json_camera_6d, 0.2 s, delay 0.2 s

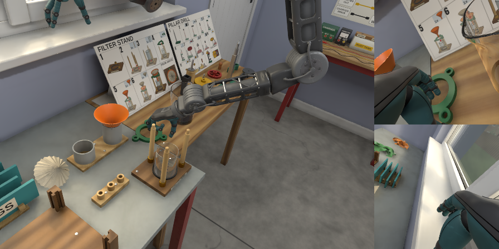R -391 -343 900, -14 77 62, -80 28 -53, 96, tips 15 -12 123, 21 106 124, 4 106 125, -13 107 122. L -94 28 1027, -12 77 62, 94 29 -17, 55, tips 15 -12 124, 24 -82 126, 7 -82 126, -10 -40 66. Base. Camera 1489, 14 -77 -62
{"right": {"position": [-0.391, -0.343, 0.900], "rotation": [0.578, 0.576, -0.578, -0.804, 0.279, -0.526], "gripper": 0.096, "thumb": [0.015, -0.012, 0.123], "index": [0.021, 0.106, 0.124], "middle": [0.004, 0.106, 0.125], "ring": [-0.013, 0.107, 0.122]}, "left": {"position": [-0.094, 0.028, 1.027], "rotation": [0.307, -0.565, 0.766, 0.944, 0.286, -0.167], "gripper": 0.055, "thumb": [0.015, -0.012, 0.124], "index": [0.024, -0.082, 0.126], "middle": [0.007, -0.082, 0.126], "ring": [-0.010, -0.040, 0.066]}, "base": [0.000, 0.000, 0.000]}

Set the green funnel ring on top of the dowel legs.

{"right": {"position": [-0.391, -0.343, 0.900], "rotation": [0.578, 0.576, -0.579, -0.804, 0.278, -0.526], "gripper": 0.096, "thumb": [0.015, -0.012, 0.123], "index": [0.021, 0.106, 0.124], "middle": [0.004, 0.106, 0.125], "ring": [-0.013, 0.107, 0.122]}, "left": {"position": [-0.096, 0.032, 1.031], "rotation": [0.318, -0.554, 0.770, 0.938, 0.301, -0.171], "gripper": 0.042, "thumb": [0.015, -0.023, 0.123], "index": [0.024, -0.076, 0.125], "middle": [0.007, -0.076, 0.124], "ring": [-0.010, -0.040, 0.066]}, "base": [0.000, 0.000, 0.000]}
